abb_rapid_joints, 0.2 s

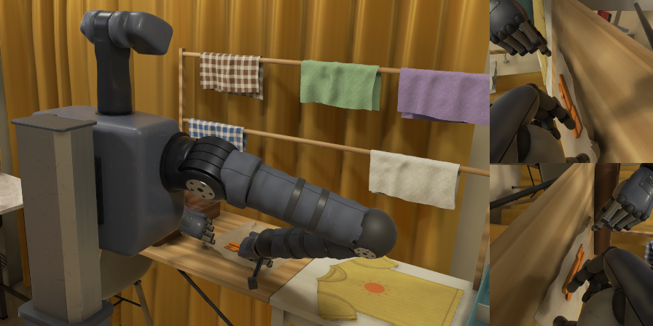R joints 37 73 -87 131 -20 -27 16, 409 -193 34, 75 -9 -66, 11 99 0, 19, tips 15 23 124, 16 70 125, 6 43 74, -10 40 66, -22 39 60. L joints 82 34 -129 120 -20 -37 41, 451 17 35, 74 -11 -66, 14 99 0, 19, tips 15 -23 125, 15 -71 125, 6 -44 74, -10 -40 66, -22 -39 60. Torso joints 702. Base. Camera -715 -689 680, 86 43 -28, 46 -89 4
T_ROB_R: MoveAbsJ [37.0,72.7,-86.6,131.0,-20.3,-27.1,16.4], vmax, fine, tool0;
T_ROB_R: g_MoveTo 18.5;
T_ROB_R: Set_thumb [15.4,23.3,123.9];
T_ROB_R: Set_index [15.6,70.3,125.0];
T_ROB_R: Set_middle [6.2,43.5,74.5];
T_ROB_R: Set_ring [-9.8,39.9,66.4];
T_ROB_R: Set_little [-21.6,39.3,59.9];
T_ROB_L: MoveAbsJ [82.0,33.8,-129.1,119.7,-20.1,-37.3,41.0], vmax, fine, tool0;
T_ROB_L: g_MoveTo 19.1;
T_ROB_L: Set_thumb [15.0,-23.2,124.5];
T_ROB_L: Set_index [15.3,-70.8,125.4];
T_ROB_L: Set_middle [6.2,-43.8,74.2];
T_ROB_L: Set_ring [-9.7,-40.2,65.8];
T_ROB_L: Set_little [-21.6,-38.8,59.9];
Set_torso [701.7];
Set_base [0.0,0.0,0.0];

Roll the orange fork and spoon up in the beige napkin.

T_ROB_R: MoveAbsJ [35.5,72.2,-86.1,130.6,-22.8,-27.6,17.4], vmax, fine, tool0;
T_ROB_R: g_MoveTo 18.4;
T_ROB_R: Set_thumb [15.5,23.0,124.0];
T_ROB_R: Set_index [15.5,70.5,125.0];
T_ROB_R: Set_middle [6.1,43.6,74.1];
T_ROB_R: Set_ring [-10.6,39.9,66.0];
T_ROB_R: Set_little [-21.4,39.3,60.0];
T_ROB_L: MoveAbsJ [79.4,34.8,-127.1,119.3,-20.7,-37.1,38.7], vmax, fine, tool0;
T_ROB_L: Set_thumb [15.1,-23.1,124.3];
T_ROB_L: Set_index [15.4,-70.9,125.0];
T_ROB_L: Set_middle [6.1,-43.7,74.5];
T_ROB_L: Set_ring [-9.7,-40.1,66.2];
T_ROB_L: Set_little [-21.3,-38.5,59.4];
Set_torso [702.5];
